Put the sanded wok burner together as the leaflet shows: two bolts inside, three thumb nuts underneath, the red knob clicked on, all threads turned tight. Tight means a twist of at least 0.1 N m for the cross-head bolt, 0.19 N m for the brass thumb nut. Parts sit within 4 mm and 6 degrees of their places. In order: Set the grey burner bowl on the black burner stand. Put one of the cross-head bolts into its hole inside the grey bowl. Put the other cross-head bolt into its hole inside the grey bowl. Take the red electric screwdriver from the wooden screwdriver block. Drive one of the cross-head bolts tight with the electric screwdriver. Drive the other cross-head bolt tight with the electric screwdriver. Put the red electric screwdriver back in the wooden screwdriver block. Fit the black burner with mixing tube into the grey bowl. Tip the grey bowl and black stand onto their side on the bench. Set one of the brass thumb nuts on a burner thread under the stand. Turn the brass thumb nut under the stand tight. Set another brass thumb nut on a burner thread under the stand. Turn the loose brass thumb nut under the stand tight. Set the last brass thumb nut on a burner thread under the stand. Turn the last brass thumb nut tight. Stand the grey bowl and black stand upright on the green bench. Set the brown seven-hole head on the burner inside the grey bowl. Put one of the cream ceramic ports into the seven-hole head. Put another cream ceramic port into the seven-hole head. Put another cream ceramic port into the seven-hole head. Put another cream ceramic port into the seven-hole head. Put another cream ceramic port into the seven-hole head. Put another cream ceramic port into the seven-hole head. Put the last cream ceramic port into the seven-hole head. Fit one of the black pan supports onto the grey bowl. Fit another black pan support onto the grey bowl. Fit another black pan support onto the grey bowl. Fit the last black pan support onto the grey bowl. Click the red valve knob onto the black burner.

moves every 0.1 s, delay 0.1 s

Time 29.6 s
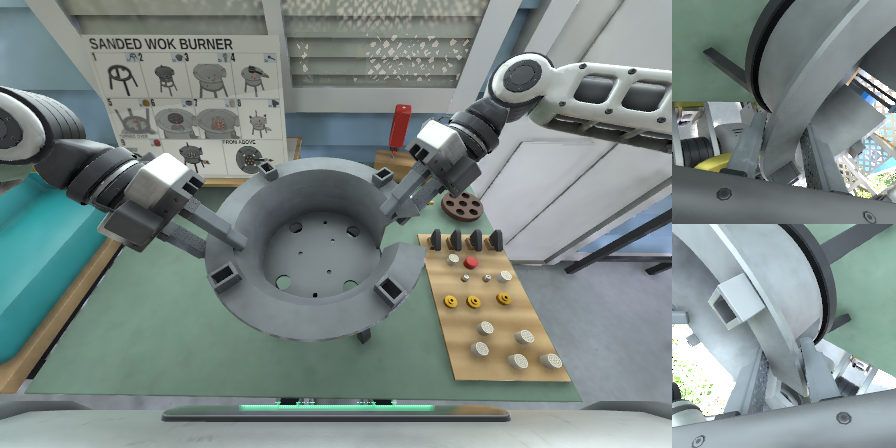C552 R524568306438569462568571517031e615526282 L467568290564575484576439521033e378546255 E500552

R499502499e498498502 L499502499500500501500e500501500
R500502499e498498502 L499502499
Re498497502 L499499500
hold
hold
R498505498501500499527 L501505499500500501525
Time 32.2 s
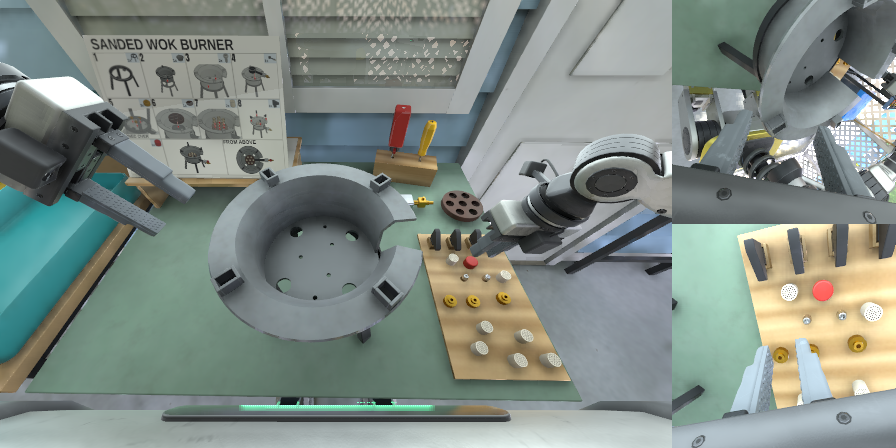C552 R574598307490599511599510503023e631528252 L455550294564575484576439522058e375538253 E500552

R505538500e496506513
R502523501
R501509501
R500502500
hold
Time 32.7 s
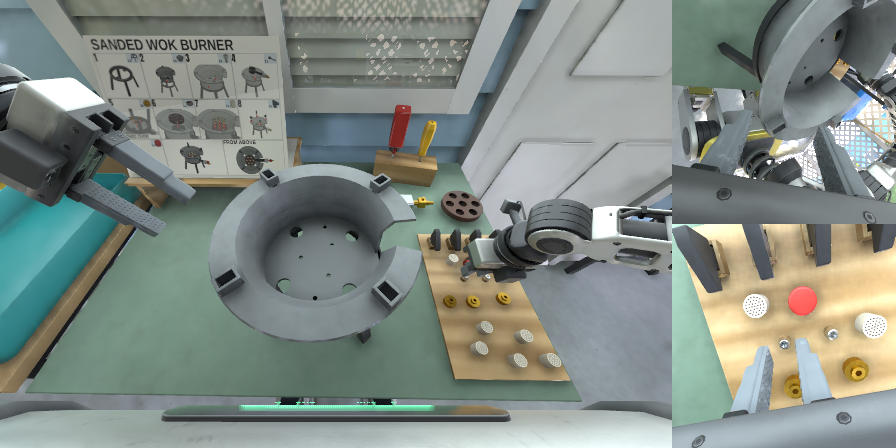C552 R577615306500599517600500499023e629532256 L455550294564575484576439522058e375538253 E500552

hold
hold
R500506500
R499513500
R499516500
R500514500
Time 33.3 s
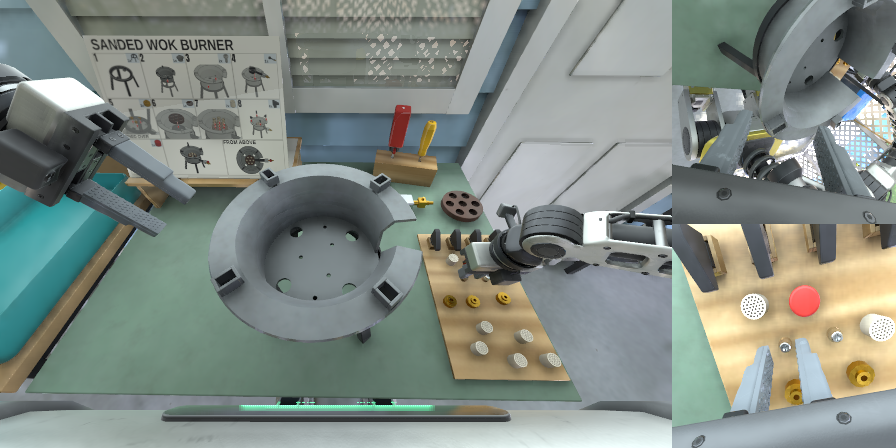C552 R577619307500599517600500499023e629532257 L455550294564575484576439522058e375538253 E500552

R500508500
hold
hold
R500499500500500500497
hold
R500500500500500500497
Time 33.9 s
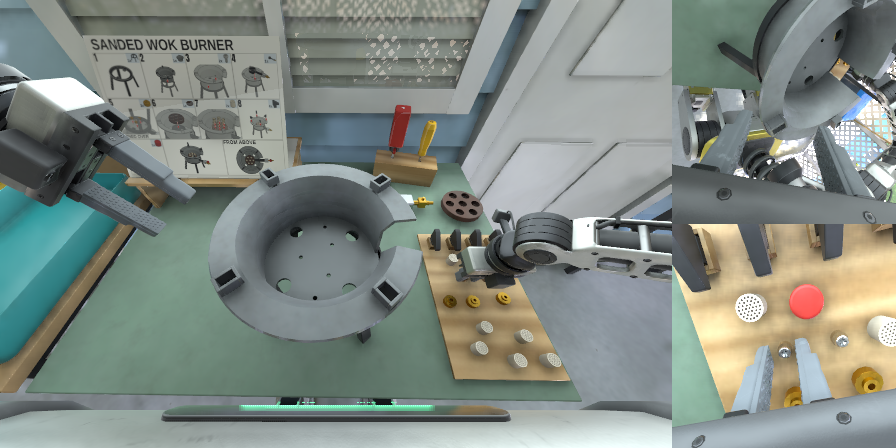C552 R577622306500599517600500499020e628534259 L455550294564575484576439522058e375538253 E500552

hold
R500500500500500500497
hold
R500500500500500500497
hold
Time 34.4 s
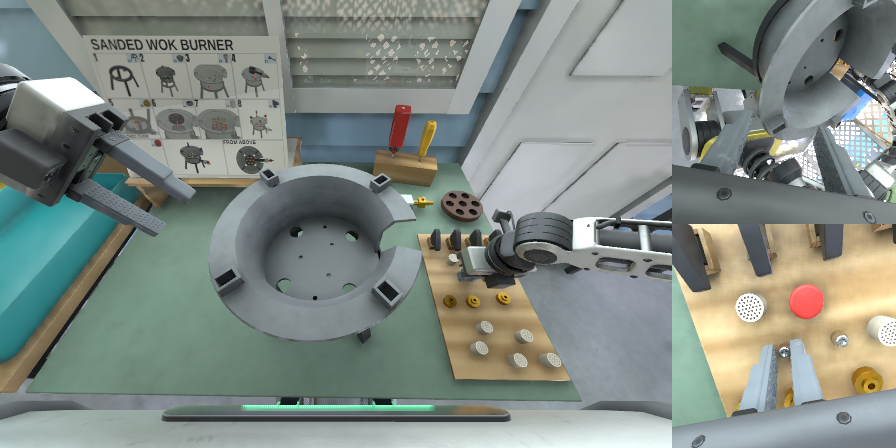C552 R577621306500599517600500499014e628534259 L455550294564575484576439522058e375538253 E500552

R501500500500500500497
hold
R500500500
hold
hold
R500487500
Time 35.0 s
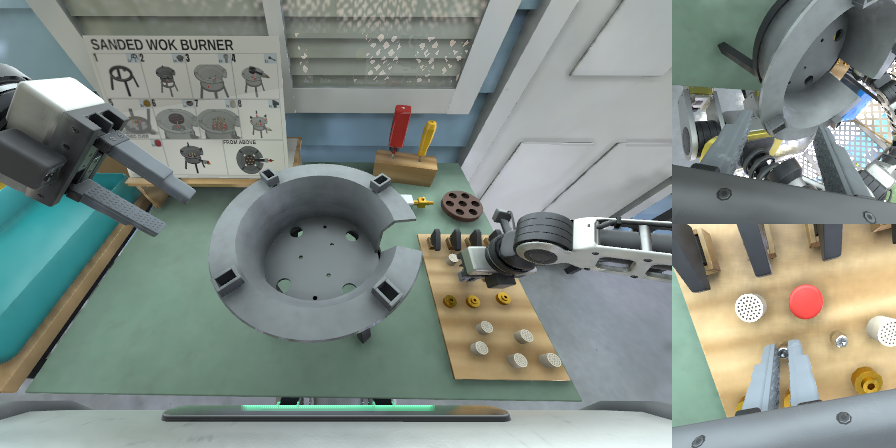C552 R577621307500599517600500499010e628534259 L455550294564575484576439522058e375538253 E500552

R499472500
R496457499
R492447497
R486442496
R480442495
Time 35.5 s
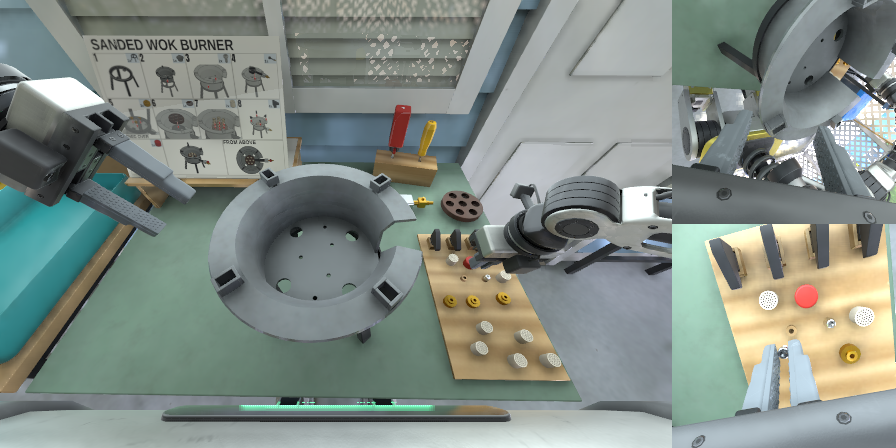C552 R575601306500598517600500499010e630530254 L455550294564575484576439522058e375538253 E500552

R473444495e494482517
R468446496
R462449498
R457454499
R453458502
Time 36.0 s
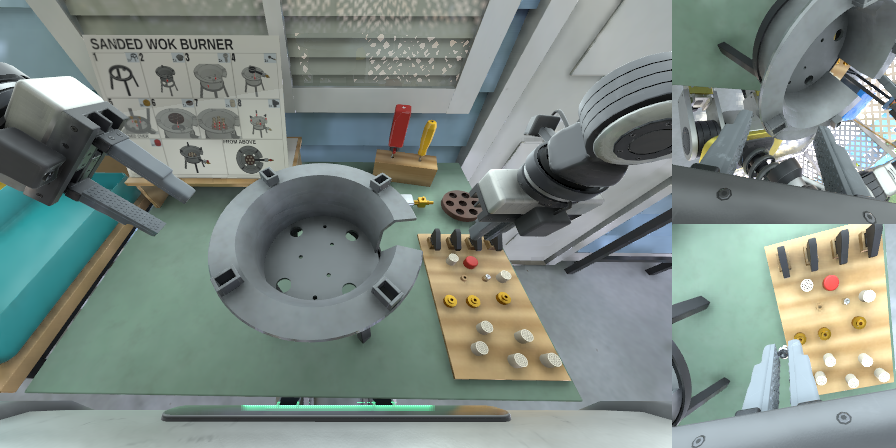C552 R558572304500598517600500499010e626520264 L455550294564575484576439522058e375538253 E500552

R449463505500500500500
R446469508e454468545
R444474510e449469540
R441482513e446476536
R440491516e443484532 L500500500
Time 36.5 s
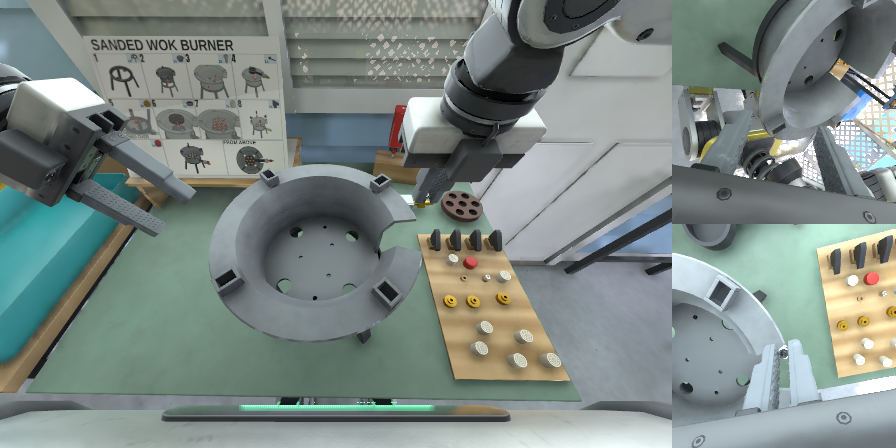C552 R530555307501598517600500499010e605504288 L455551294564575484576439522058e375538253 E500552

R441503518
R444515519 L500499500500500499500
R452531518
R462544516
R477552512
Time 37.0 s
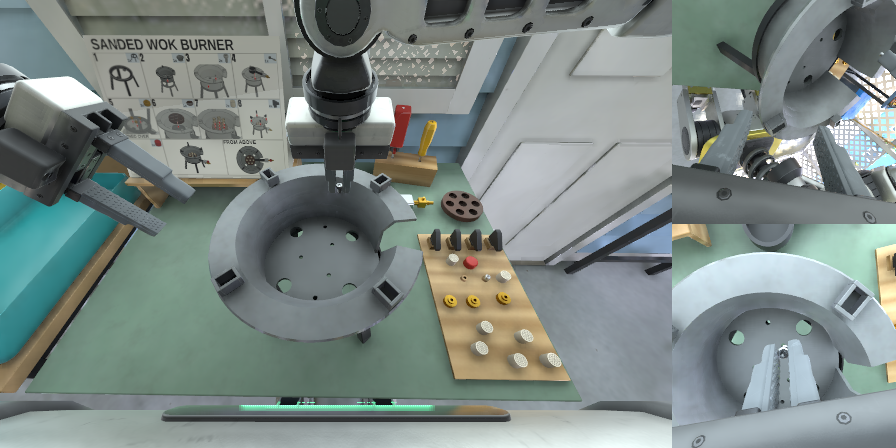C552 R501563316501599517600499499010e575502302 L455550294565574484576439522058e375538253 E500552

R489553507e486523509
R497544503e493520506
R500532501e497516504 L500500500
R500517500
hold
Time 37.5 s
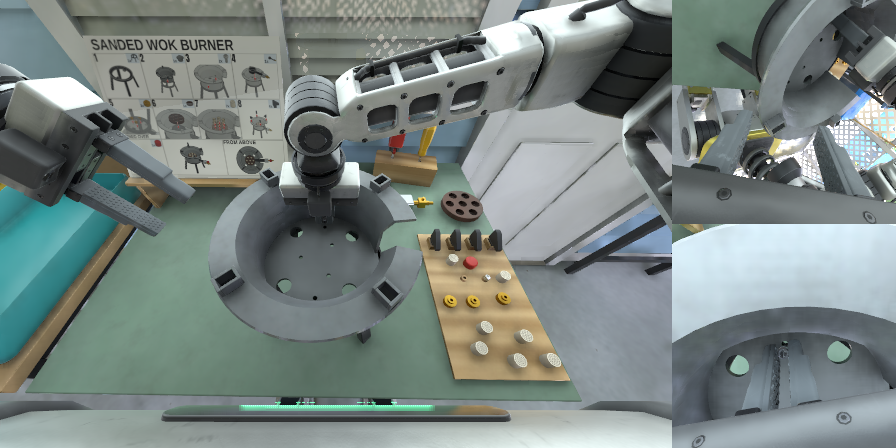C552 R497585319500598517600500499010e567513307 L455550294565574484576439522058e375538253 E500552

hold
R501500500
hold
hold
R500501500
R500503499
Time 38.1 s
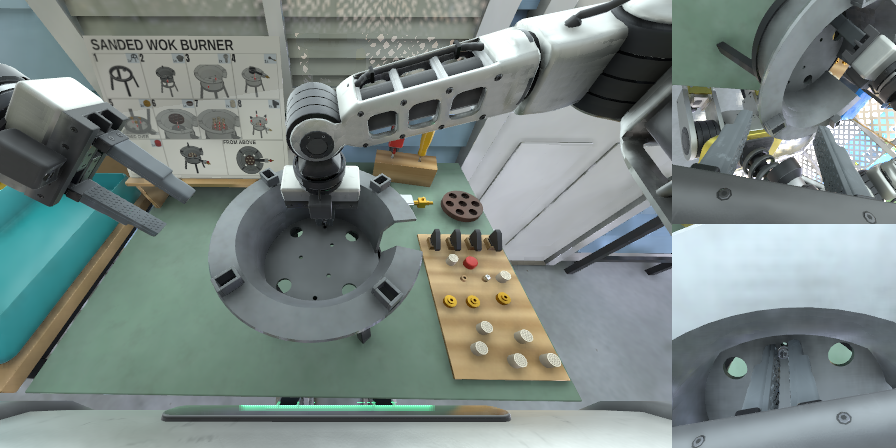C552 R497585319500598517600500499010e567514307 L455550294565574484576439522058e375538253 E500552

R499505499
R499505499
R500505500
R500505500
R500505500
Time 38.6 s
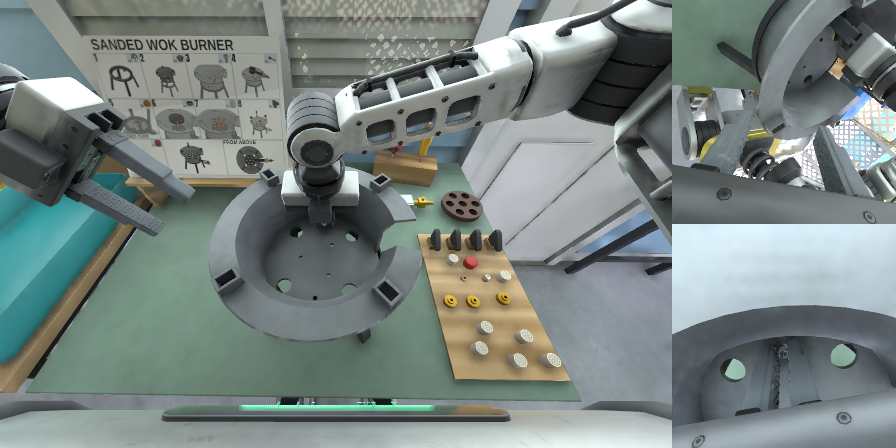C552 R497588318500598517600500499010e567515308 L455550294565574484576439522058e375538253 E500552

hold
hold
hold
R499499500500500500510
hold
hold
